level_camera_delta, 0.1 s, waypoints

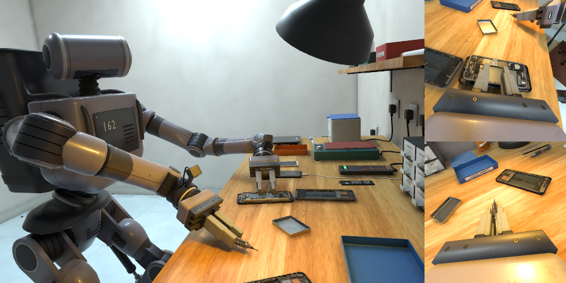R 15 310 581, 69 45 -57, -63 0 -77, 13. L 133 313 853, -11 49 -87, -99 0 13, 28. Camera 339, -2 18 98, 100 9 0

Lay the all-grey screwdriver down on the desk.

R501505500500500500490 L500507501502500500500
